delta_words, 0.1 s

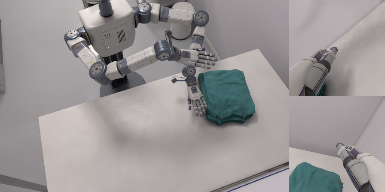R 215 950 689, 33 92 20, 94 -31 -14, 30, tips 55 104 74, 27 144 97, 5 154 102, -18 145 97, -40 123 85. L 254 1300 597, 9 92 -37, -23 38 89, 30, tips 56 -104 75, 26 -143 96, 4 -153 102, -18 -145 98, -40 -123 85. Base. Camera 1333, -3 89 46, 100 4 0

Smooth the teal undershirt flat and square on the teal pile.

R right 0 close 1t500500500i500499501m500499501r500500500l500500500 L right 2 up 23 away 5 tipaway 2 open 1t500500500m500500500r500500500l500500500 B500500500
